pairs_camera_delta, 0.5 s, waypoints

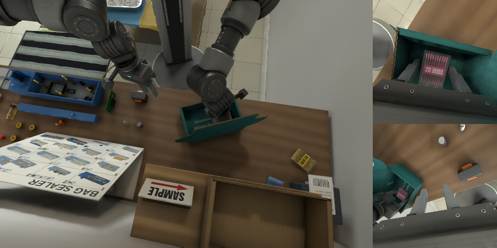R -128 -114 593, 26 44 86, -84 -34 43, 36. L 148 -32 682, 28 18 94, 24 94 -25, 70. Base. Camera 1456, -3 -26 -97

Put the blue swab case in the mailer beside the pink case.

R: position x=+0 y=+0 z=+0 | L: position x=+1 y=-9 z=-33 rotation rx=-4.6 ry=+3.1 rz=+5.5
